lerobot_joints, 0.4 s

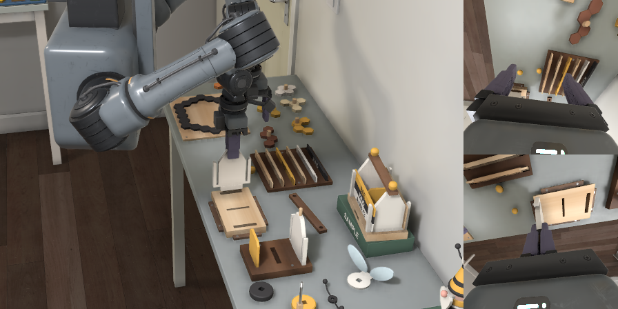R joints 123 2 -110 122 -57 19 15, 304 30 143, 0 1 -100, 26 -97 -1, 8. L joints 119 47 -115 137 -74 11 103, 340 205 142, 0 0 -100, 97 26 0, 94. Torso joints 523. Base. Camera 309 -1598 1165, 0 85 -53, 100 2 2
{"right_j1.pos": 122.7, "right_j2.pos": 2.2, "right_j3.pos": -109.9, "right_j4.pos": 121.8, "right_j5.pos": -56.9, "right_j6.pos": 18.6, "right_j7.pos": 14.6, "right_grip.pos": 8, "left_j1.pos": 119.2, "left_j2.pos": 47.0, "left_j3.pos": -114.6, "left_j4.pos": 137.2, "left_j5.pos": -73.9, "left_j6.pos": 11.3, "left_j7.pos": 102.7, "left_grip.pos": 100, "t1.pos": 523.3, "forward.pos": 0.0, "left.pos": 0.0, "turn_left.pos": 0.0}

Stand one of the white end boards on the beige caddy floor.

{"right_j1.pos": 119.8, "right_j2.pos": 0.7, "right_j3.pos": -112.2, "right_j4.pos": 121.3, "right_j5.pos": -56.1, "right_j6.pos": 14.8, "right_j7.pos": 14.5, "right_grip.pos": 0, "left_j1.pos": 119.2, "left_j2.pos": 47.0, "left_j3.pos": -114.6, "left_j4.pos": 137.2, "left_j5.pos": -73.9, "left_j6.pos": 11.3, "left_j7.pos": 102.7, "left_grip.pos": 100, "t1.pos": 523.3, "forward.pos": 0.0, "left.pos": 0.0, "turn_left.pos": 0.0}
